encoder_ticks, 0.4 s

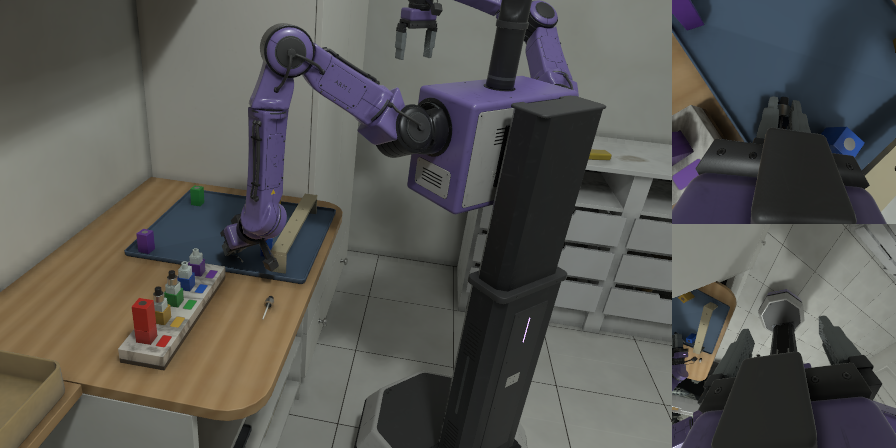R joints 132 29 80 85 78 131 -170, 464 -102 418, 0 0 -100, 0 -100 0, 94. L joints 153 46 -62 126 124 -58 -159, 297 535 30, 71 4 -70, 6 -100 0, 19. Torso joints 736. Base. Camera -778 986 704, 73 -51 -46, -54 -84 6
3551,2374,2963,3012,2935,3543,109,94,3790,2570,1344,3480,3462,1390,242,19,736,0,0,2048

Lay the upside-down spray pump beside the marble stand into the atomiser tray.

3550,2371,2962,3009,2935,3543,108,94,3763,2580,1362,3469,3475,1380,242,13,736,0,0,2048
